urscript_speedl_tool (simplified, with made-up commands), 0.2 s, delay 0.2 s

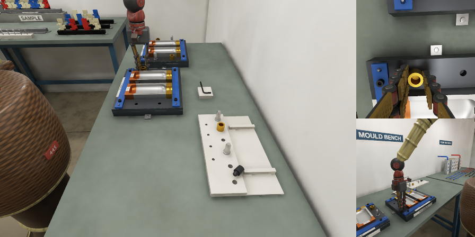R -171 420 842, 0 100 0, 100 0 3, 24. Camera 481, 0 67 74, 100 1 0

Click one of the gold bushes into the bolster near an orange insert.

speedl(in_tool([0.001, 0.004, 0.003, 0.00, 0.00, 0.00]), a=5)
rq_move(255)
